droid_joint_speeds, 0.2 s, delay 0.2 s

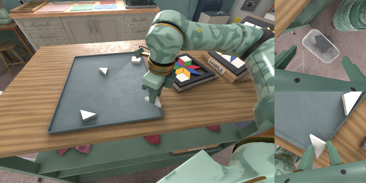R joints 97 57 -76 135 -126 124 8, 361 -215 996, 0 0 -100, 47 -88 0, 31. L joints 155 81 -115 139 164 -129 -149, 300 318 1081, 1 0 -100, -97 -26 -1, 110. Torso joints 277. Base. Head -28 48. Camera 161 -37 1310, 59 -32 -74, -47 -88 0

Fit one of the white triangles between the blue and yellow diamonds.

[0.18, 0.46, -0.19, -0.17, 0.02, -0.01, -1.26, 1.00, 0.00, 0.01, 0.00, -0.01, 0.00, 0.00, -0.01, 0.00, 0.000, 0.000, 0.000, 0.00, 0.00, 0.00]
